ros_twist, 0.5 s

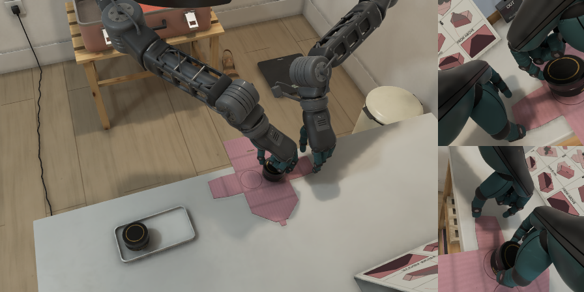R 599 251 883, 1 1 -100, 39 92 1, 33, tips 15 13 124, 14 77 125, 6 45 63, -10 42 56. L 571 338 873, 1 0 -100, -95 -32 -1, 34, tips 15 -13 125, 15 -81 125, 6 -43 74, -10 -40 66. Base. Camera 1182 97 1723, -61 1 -80, 0 100 1

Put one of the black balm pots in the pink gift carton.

right_twist: {linear: {x: -0.013, y: 0.004, z: -0.020}, angular: {x: 0.00, y: 0.00, z: 0.00}}
right_gripper: {position: 0.017}
right_thumb: {thumb_x: -0.002, thumb_y: -0.004, thumb_z: 0.001}
right_index: {index_x: 0.000, index_y: 0.002, index_z: 0.001}
right_middle: {middle_x: 0.000, middle_y: 0.000, middle_z: 0.000}
right_ring: {ring_x: 0.000, ring_y: 0.000, ring_z: 0.000}
left_twist: {linear: {x: 0.000, y: 0.000, z: 0.000}, angular: {x: 0.00, y: 0.00, z: 0.00}}
left_gripper: {position: 0.034}
left_thumb: {thumb_x: 0.000, thumb_y: 0.000, thumb_z: 0.000}
left_index: {index_x: 0.000, index_y: 0.000, index_z: 0.000}
left_middle: {middle_x: 0.000, middle_y: 0.000, middle_z: 0.000}
left_ring: {ring_x: 0.000, ring_y: 0.000, ring_z: 0.000}
cmd_vel: {linear: {x: 0.000, y: 0.000}, angular: {z: 0.000}}
